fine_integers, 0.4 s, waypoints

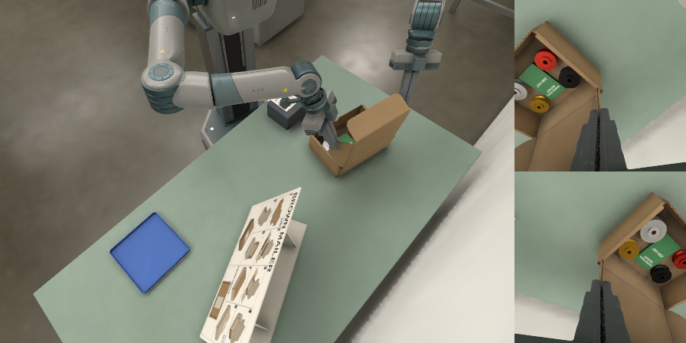R 709 -47 188, 37 26 -89, -56 83 1, 2. L 706 230 188, 38 -26 -89, 54 84 -1, 2. Base. Camera 1050 -485 1000, -42 21 -88, 52 85 -5
70950,-4695,18844,-7811,25715,2069,169,70638,22972,18803,7559,25763,-1985,169,0,0,0

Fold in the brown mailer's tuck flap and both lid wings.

69295,-3034,18492,-3405,25938,839,0,68968,21225,18438,3071,25979,-732,0,-6,5,-4
